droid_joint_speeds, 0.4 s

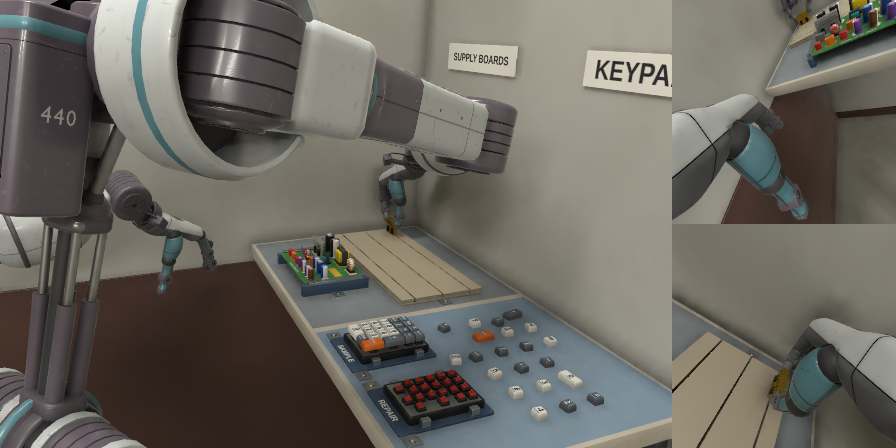R joints 89 14 -88 53 92 -44 -21, 894 65 57, 0 0 -100, 59 81 0, 23, tips 22 27 153, 22 87 155, 9 54 90. L joints -14 36 6 135 20 -65 22, 425 338 -13, 5 2 -100, -100 2 -5, 119, tips 21 14 152, 30 -130 154, 6 -130 154. Torso joints 533. Base. Camera -410 -621 528, 79 52 -32, 56 -83 2

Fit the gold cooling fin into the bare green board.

[0.11, 0.12, -0.08, 0.27, -0.04, -0.01, 0.21, 0.94, -0.002, 0.006, -0.001, 0.001, -0.006, -0.001, 0.000, 0.001, -0.009, 0.00, 0.00, 0.00, 0.00, -0.01, 0.00, 0.00, 0.00, 0.000, 0.000, 0.000, 0.000, 0.000, 0.000, 0.000, 0.000, 0.000, 0.001, 0.000, 0.000, 0.000]
